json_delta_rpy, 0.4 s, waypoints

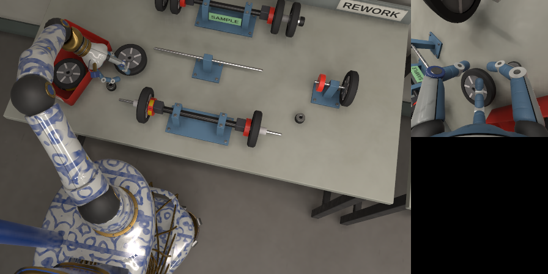R 515 85 72, -2 -61 -80, 4 80 -61, 36, tips 0 -29 146, 21 12 146, -21 12 146. Base. Camera -40 -314 1293, 30 6 -95, 19 -98 0

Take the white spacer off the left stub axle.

{"arm": {"position": {"x": -22.4, "y": 2.0, "z": 1.7}, "rotation": {"roll": -11.8, "pitch": 0.7, "yaw": 0.0}, "grip": 0.24, "thumb": {"thumb_x": 0.0, "thumb_y": 2.0, "thumb_z": 0.6}, "index": {"index_x": 0.2, "index_y": -0.3, "index_z": 0.2}, "middle": {"middle_x": 0.9, "middle_y": 0.0, "middle_z": 0.2}}}
